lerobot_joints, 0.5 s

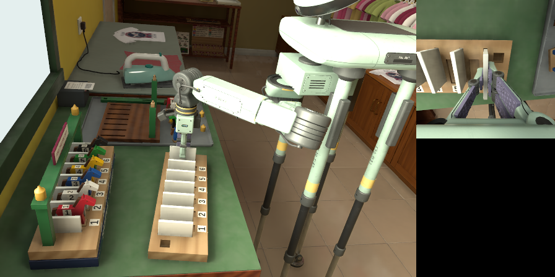R joints -81 106 75 125 68 92 -35, 583 97 912, 0 -1 -100, -19 -98 1, 6. Torso joints 603. Base. Camera 756 1027 1524, -23 -83 -50, -97 20 10
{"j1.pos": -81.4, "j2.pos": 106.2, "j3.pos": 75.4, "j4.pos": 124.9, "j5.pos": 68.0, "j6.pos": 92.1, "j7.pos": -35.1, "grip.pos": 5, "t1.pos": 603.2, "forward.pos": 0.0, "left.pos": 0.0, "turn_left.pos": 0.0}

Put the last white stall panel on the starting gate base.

{"j1.pos": -81.1, "j2.pos": 104.4, "j3.pos": 78.1, "j4.pos": 126.0, "j5.pos": 71.1, "j6.pos": 90.7, "j7.pos": -35.7, "grip.pos": 0, "t1.pos": 601.7, "forward.pos": -0.1, "left.pos": 0.0, "turn_left.pos": 0.0}
